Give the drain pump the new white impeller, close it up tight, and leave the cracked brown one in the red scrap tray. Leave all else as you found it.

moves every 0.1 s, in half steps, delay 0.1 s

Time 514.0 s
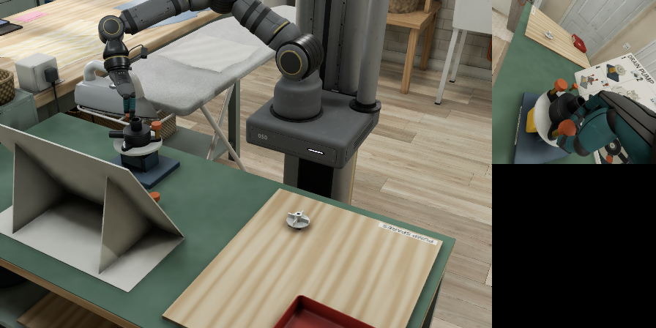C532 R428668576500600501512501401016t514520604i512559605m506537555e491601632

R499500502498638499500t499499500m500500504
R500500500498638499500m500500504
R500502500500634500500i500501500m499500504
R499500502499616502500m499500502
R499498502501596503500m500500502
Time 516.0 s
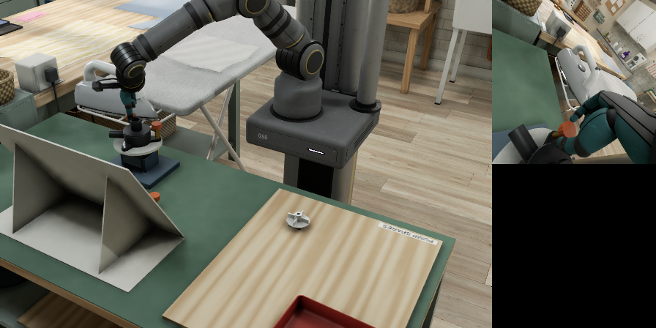C532 R428668576499600499504501600017t513519604i512560605m506536562e499596579

R502502496502624496500
R501500498502604496500
R501500498499574497500
R500500500499542497500
hold
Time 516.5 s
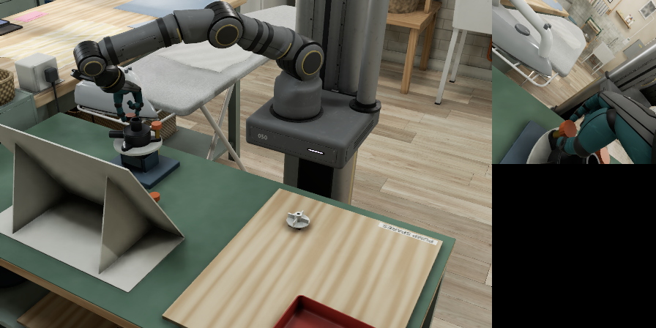C532 R428668576500600500566500575017t513519604i512560605m506536562e487610579

hold
hold
hold
Rt500505500i500495500
hold
R500498500499498502500i500495500
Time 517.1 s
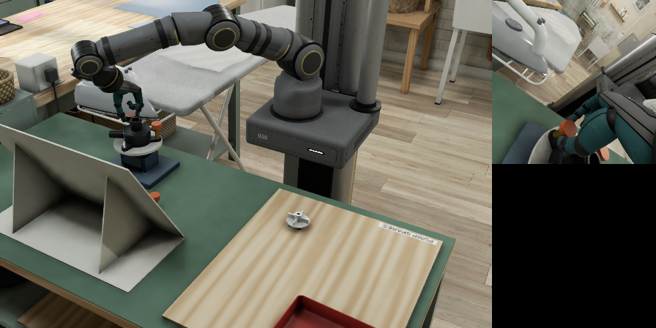C532 R428669576501600500569500573013t513521604i512558605m506536562e486612580

Rt500499500i500499500
Rt500504499i501495499
R500500500500494500500t501510497i502490497m500500498
R500500500500476500500t501514496i502487496m500500497
R500500500500452500500
